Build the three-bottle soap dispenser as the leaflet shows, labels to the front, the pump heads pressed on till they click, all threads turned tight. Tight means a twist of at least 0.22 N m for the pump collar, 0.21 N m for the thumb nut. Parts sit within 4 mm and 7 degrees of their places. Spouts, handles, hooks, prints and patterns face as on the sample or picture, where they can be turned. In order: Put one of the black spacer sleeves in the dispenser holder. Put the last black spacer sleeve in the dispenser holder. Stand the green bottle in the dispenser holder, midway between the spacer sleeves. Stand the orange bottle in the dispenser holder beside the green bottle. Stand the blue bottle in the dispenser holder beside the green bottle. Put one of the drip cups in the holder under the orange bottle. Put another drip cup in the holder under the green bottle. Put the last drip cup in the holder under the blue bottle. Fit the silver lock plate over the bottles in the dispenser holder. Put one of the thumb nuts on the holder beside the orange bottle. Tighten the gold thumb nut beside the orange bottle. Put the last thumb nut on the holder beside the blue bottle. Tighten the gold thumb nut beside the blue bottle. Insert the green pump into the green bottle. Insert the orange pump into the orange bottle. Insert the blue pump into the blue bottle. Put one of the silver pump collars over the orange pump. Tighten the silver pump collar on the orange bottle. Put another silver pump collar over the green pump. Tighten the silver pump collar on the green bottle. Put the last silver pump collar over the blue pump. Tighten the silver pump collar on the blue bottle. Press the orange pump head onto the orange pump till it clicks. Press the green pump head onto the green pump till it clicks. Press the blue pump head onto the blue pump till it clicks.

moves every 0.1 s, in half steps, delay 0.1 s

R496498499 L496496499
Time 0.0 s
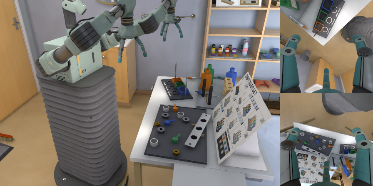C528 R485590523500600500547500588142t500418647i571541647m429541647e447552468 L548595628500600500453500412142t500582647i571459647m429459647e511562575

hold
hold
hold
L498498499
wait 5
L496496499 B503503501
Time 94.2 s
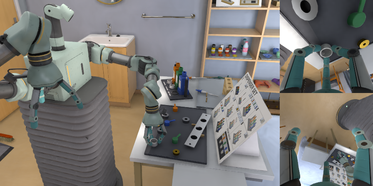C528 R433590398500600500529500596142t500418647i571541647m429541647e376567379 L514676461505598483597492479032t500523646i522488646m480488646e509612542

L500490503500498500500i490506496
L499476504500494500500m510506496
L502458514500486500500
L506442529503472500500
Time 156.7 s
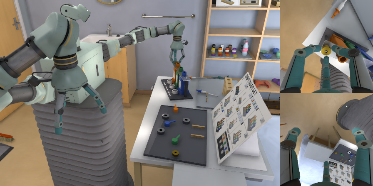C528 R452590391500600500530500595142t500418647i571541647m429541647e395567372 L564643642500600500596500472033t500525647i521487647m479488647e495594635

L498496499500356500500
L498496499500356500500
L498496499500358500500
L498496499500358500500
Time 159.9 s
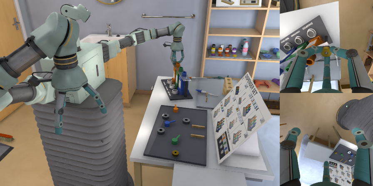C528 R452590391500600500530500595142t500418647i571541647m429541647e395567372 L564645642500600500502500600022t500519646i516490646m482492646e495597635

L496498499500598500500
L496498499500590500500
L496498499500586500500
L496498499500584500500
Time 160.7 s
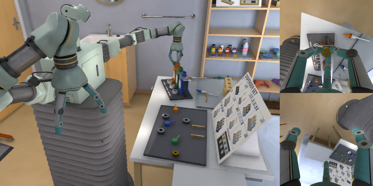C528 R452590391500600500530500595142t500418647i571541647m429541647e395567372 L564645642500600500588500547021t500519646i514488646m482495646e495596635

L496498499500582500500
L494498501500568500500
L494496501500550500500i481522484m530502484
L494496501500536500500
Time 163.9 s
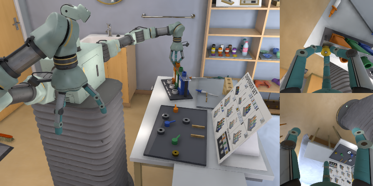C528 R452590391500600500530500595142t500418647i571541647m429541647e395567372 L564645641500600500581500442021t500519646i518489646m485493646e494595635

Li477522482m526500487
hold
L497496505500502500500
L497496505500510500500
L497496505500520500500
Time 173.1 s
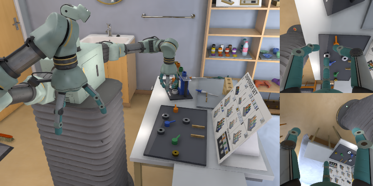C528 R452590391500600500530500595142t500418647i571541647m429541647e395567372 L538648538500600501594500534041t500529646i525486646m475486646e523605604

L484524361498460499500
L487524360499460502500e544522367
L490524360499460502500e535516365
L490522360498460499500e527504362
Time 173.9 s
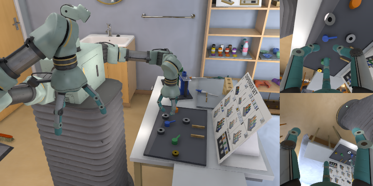C528 R452590390500600500530500595142t500418647i571541647m429541647e395567372 L535656489500600501568500573041t500529646i525486646m475486646e533610558

L499522361498466499500
L497524363498470499500
L497528363498470499500e464502361
L499532364498468499500
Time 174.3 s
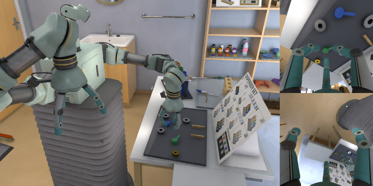C528 R452590390500600500530500595142t500418647i571541647m429541647e395567372 L536661466500600501553500585041t500529646i525486646m475486646e530611535

L500536372500462497500
L499542388500458497500e440508378
L499540418498460499500e449508407
L499532453498466499500e465506443
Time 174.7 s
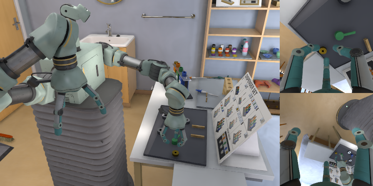C528 R452590390500600500530500595142t500418647i571541647m429541647e395567372 L536668445500600501532499595041t500529646i525486646m475486646e521611514

L501518481498478499500
L498508496
L499500502498496499500
L498498503
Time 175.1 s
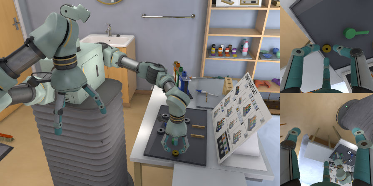C528 R452590391500600500530500595142t500418647i571541647m429541647e395567372 L536671443500600501523499597041t500529646i525486646m475486646e519612511

hold
hold
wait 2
L499498504
L500498507
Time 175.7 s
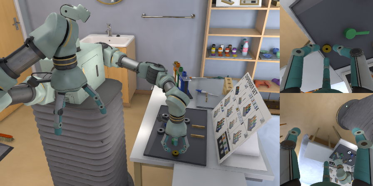C528 R452590390500600500530500595142t500418647i571541647m429541647e395567372 L536671443500600500523499597041t500529646i525486646m475486646e519612511

hold
hold
hold
L500508500
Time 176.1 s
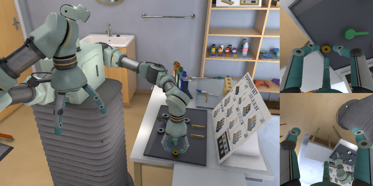C528 R452590390500600500530500595142t500418647i571541647m429541647e395567372 L536671443500600500523499597041t500529646i525486646m475486646e519612512

L503520500t500497500i497502500m503501500
L501530498499500502500t500496500i496502500m504502500
L503532500i496502500
L499522502t500496500i496502500m504502500
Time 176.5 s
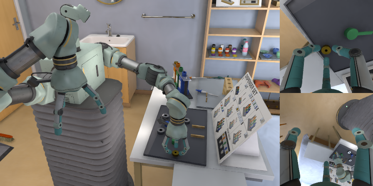C528 R452590390500600500530500595142t500418647i571541647m429541647e395567372 L537675443500600500523500597035t500525646i522487646m478487646e518615511

L499510502t500496500i496502500m504502500
Li496502500
Lt500496500i496503500m504502500
Lt500496500i496503500m504502500
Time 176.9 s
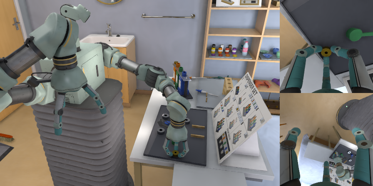C528 R452590390500600500530500595142t500418647i571541647m429541647e395567372 L537677442500600500523500597026t500521646i518489647m481489647e518616511

Lt500499500i498502499m502501499
Lt500495498i492505496m508505496
Lt500490495i486508492m514508492
L498492503498498499500t500488494i484509491m516509492
L498478506498494499500m515508492
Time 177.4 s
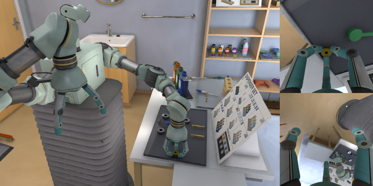C528 R452590390500600500530500595142t500418647i571541647m429541647e395567372 L537677442500600500523500597023t500520646i517490646m483491646e518616511

L503460524498484499500
L512444553500474500500
L521438587500466500500
L528440611500466500500
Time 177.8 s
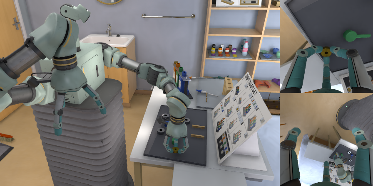C528 R452590390500600500530500595142t500418647i571541647m429541647e395567372 L538671447500600500513500599023t500520646i517490646m483491646e523613519

L531446628500470500500
L532450634500474500500
L533454637502476501500
L534458635502476501500
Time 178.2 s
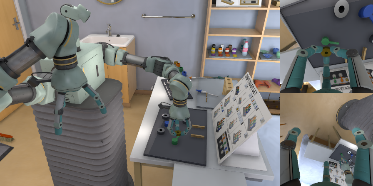C528 R452590391500600500530500595142t500418647i571541647m429541647e395567372 L543662468501600499495501600023t500520646i517490646m483491646e531610540

L534460635502476501500
L533462637500474500500
L533462637500472500500
L534462638500470500500
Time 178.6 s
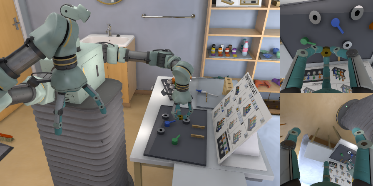C528 R452590390500600500530500595142t500418647i571541647m429541647e395567372 L549656490501600500481501598023t500520646i517490646m483491646e534607562

L533462637500468500500
L533462637500468500500m515507493
L534460635500470500500
L534460635502470501500
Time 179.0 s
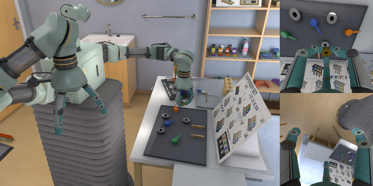C528 R452590390500600500530500595142t500418647i571541647m429541647e395567372 L555650513501600499463501593023t500520646i517490646m483490646e531603581

L533462637502470501500
L533462637500470500500
L534464638500472500500
L534464638500476500500
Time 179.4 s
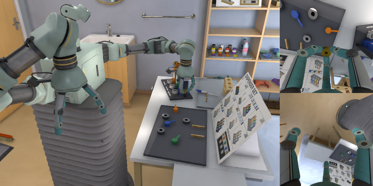C528 R452590390500600500530500595142t500418647i571541647m429541647e395567372 L561644536501600500448501585023t500520646i517490646m483490646e526599598

L534466638500478500500
L534468638500476500500
L533474632500472500500
L532486627500466500500
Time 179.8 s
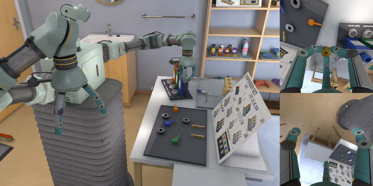C528 R452590391500600500530500595142t500418647i571541647m429541647e395567372 L567638559501600499436501577023t500520646i517490646m483490646e519595611

L524498604500466500500
L515510568501470498500
L506512533501478498500
hold
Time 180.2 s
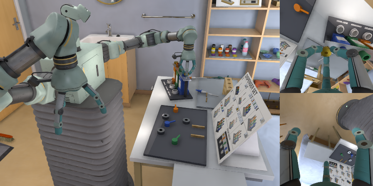C528 R452590391500600500530500595142t500418647i571541647m429541647e395567372 L571639575501600499423501564023t500520646i517490646m483490646e515596616

hold
hold
hold
hold
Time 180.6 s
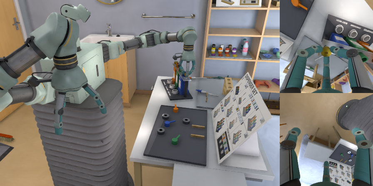C528 R452590391500600500530500595142t500418647i571541647m429541647e395567372 L571639576501600500421501561023t500520646i517490646m483490646e515596616

hold
Lm515506493
L497498498
hold
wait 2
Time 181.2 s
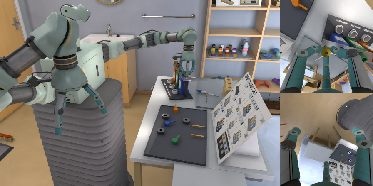C528 R452590391500600500530500595142t500418647i571541647m429541647e395567372 L571640575501600500421501561023t500519645i517490646m483490646e515596616

hold
L500500500
L500504500
L501508498502500501500
L500512497
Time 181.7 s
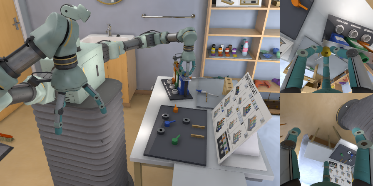C528 R452590391500600500530500595142t500418647i571541647m429541647e395567372 L571640575501600500421501561023t500519645i517490646m483490646e515597616

L500512497
L498512499
L497510500
L497512500
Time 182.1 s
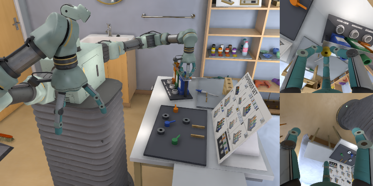C528 R452590391500600500530500595142t500418647i571541647m429541647e395567372 L571643575501600500421500561023t500519645i517490646m483490646e515598616

L497510500
L498506499
L497496500
hold
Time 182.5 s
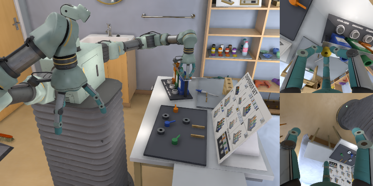C528 R452590391500600500530500595142t500418647i571541647m429541647e395567372 L571644575501600500421501561023t500519645i517490646m483490646e515598616

hold
L498498499
hold
hold
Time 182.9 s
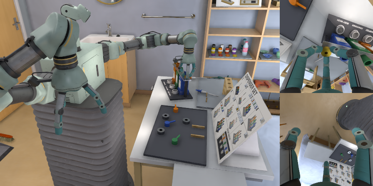C528 R452590391500600500530500595142t500418647i571541647m429541647e395567372 L571644575501600500421500561023t500520645i517490646m483490646e515598616

L498498499500548500500
L498498499500594500500
L497498500500630500500
L497498500500640500500
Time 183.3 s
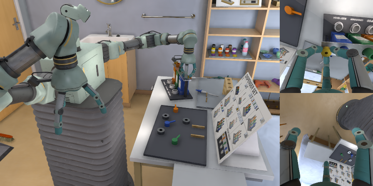C528 R452590391500600500530500595142t500418647i571541647m429541647e395567372 L571644575501600500451500587023t500520645i516490646m483491646e515596616

L497498500500644500500
L497498500502644501500
L497498500502644501500
L497498500500644500500
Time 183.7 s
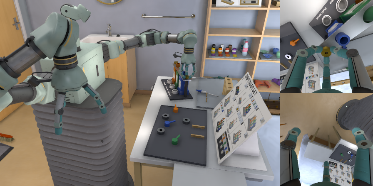C528 R452590391500600500530500595142t500418647i571541647m429541647e395567372 L571644575500600500532500595023t500520645i516490646m483491646e515593616

L497498500500644500500
L497498500500644500500
L497498500500644500500
L497498500500644500500
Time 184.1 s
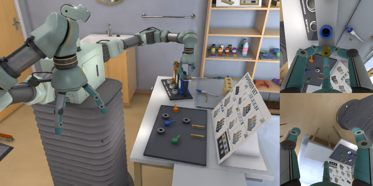C528 R452590391500600500530500595142t500418647i571541647m429541647e395567372 L571644575500600500592500540023t500520645i516490646m483491646e514590616

L497498500500642500500
L497498500500642500500
L497498500500644500500
L497498500500644500500
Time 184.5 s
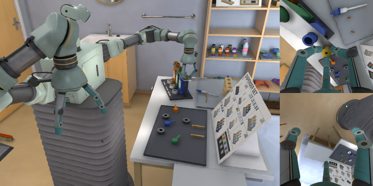C528 R452590391500600500530500595142t500418647i571541647m429541647e395567372 L571644575500600500592500460023t500520645i516490646m483491646e514588616

L497498500500644500500m516505493
L497498500500644500500
L497498500500644500500
L499498502500644500500
